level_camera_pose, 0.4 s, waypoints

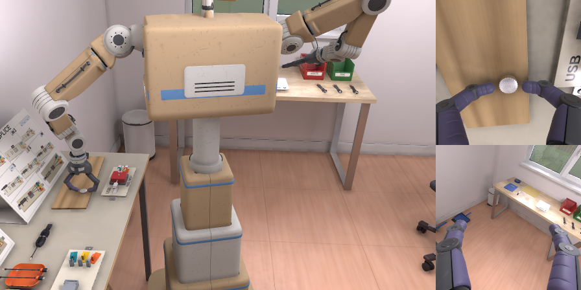R 354 532 1688, -41 41 82, 83 -21 52, 126, tips 0 -74 146, 0 74 147. L -510 989 1350, 0 100 0, 100 0 -3, 37, tips 0 27 130, 0 -27 130. Base. Camera 1001, 1 49 87, 100 -3 0
R588633672459541582583479552126t500500500i500500500 L373747587500600500600500497037t500500500i500500500 B500500500

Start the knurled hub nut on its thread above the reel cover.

L373748588500600499600500498038i500501500
